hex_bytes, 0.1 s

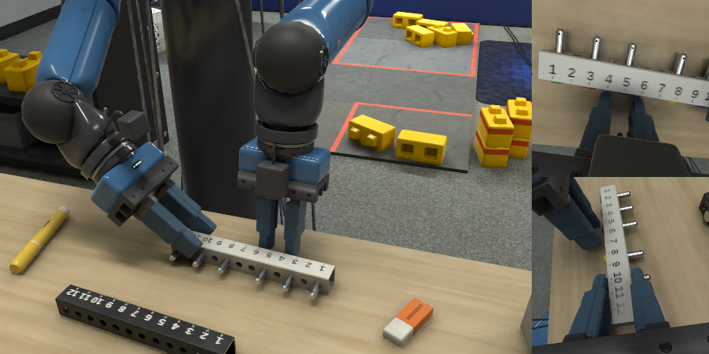R -95 398 528, 73 61 -31, -40 1 -92, 25. L 5 409 523, -7 98 -16, -92 0 39, 22. Camera 427, -2 52 86, 100 3 0

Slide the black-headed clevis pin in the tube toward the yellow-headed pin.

800800800800800800FFF81B801801800800800C44
